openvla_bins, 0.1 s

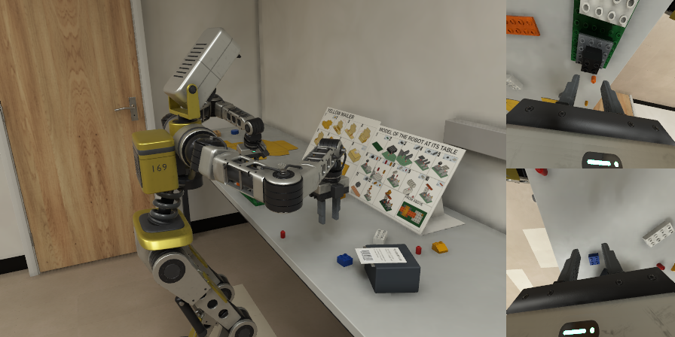R 223 145 1224, 4 95 32, 86 -20 47, 40. L -18 1 1721, -11 78 62, -91 16 -37, 40. Base. Camera 644, -4 -95 -32

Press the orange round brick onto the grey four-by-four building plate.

128 128 128 128 128 128 93 118 127 140 121 127 125 88 128 128 128
